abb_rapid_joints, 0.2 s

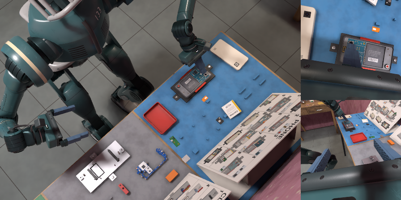R joints -13 33 43 139 -66 89 -49, 287 -232 201, 35 88 -32, 94 -30 18, 110. L joints 48 71 -65 132 -140 69 62, 436 264 39, 57 -3 -82, -5 -100 0, 0. Torso joints 330. Base. Camera 791 -321 1400, -29 24 -93, 73 68 -5
T_ROB_R: MoveAbsJ [-13.1,32.5,43.3,138.9,-66.0,89.3,-48.8], vmax, fine, tool0;
T_ROB_R: g_MoveTo 110.0;
T_ROB_L: MoveAbsJ [47.9,70.7,-64.8,131.9,-140.3,69.0,62.0], vmax, fine, tool0;
T_ROB_L: g_MoveTo 0.0;
Set_torso [329.6];
Set_base [0.0,0.0,0.0];

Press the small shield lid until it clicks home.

T_ROB_R: MoveAbsJ [-13.0,32.6,43.1,138.8,-66.1,89.2,-48.7], vmax, fine, tool0;
T_ROB_L: MoveAbsJ [47.2,70.3,-65.3,131.3,-141.0,68.6,62.2], vmax, fine, tool0;
